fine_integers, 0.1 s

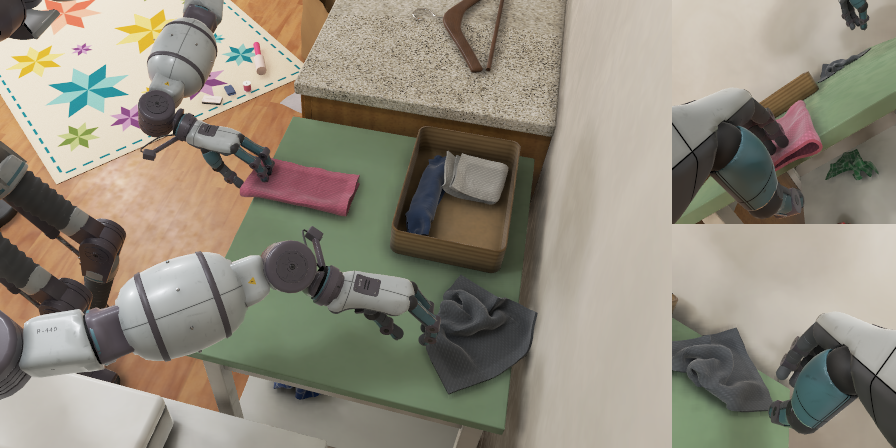R 983 -252 113, 44 0 -90, 90 1 44, 30, tips 21 33 153, 30 83 155, 6 83 155. L 558 135 2, 55 -2 -84, -84 3 -55, 61, tips 22 -17 153, 29 -98 155, 6 -99 155. Camera 1004 -855 1079, -16 63 -76, 97 23 -1
98335,-25243,11263,19610,19772,4585,3033,2139,3267,15333,2981,8335,15460,580,8345,15474,55832,13542,209,-18588,19320,-5749,6053,2158,-1750,15338,2934,-9828,15466,588,-9857,15465

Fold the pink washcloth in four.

98354,-25218,11264,19608,19771,4581,3056,2139,3229,15374,2980,8253,15463,577,8389,15487,56305,13533,-49,-17747,18478,-6830,4962,2153,-2339,15286,2972,-9516,15414,587,-9564,15414
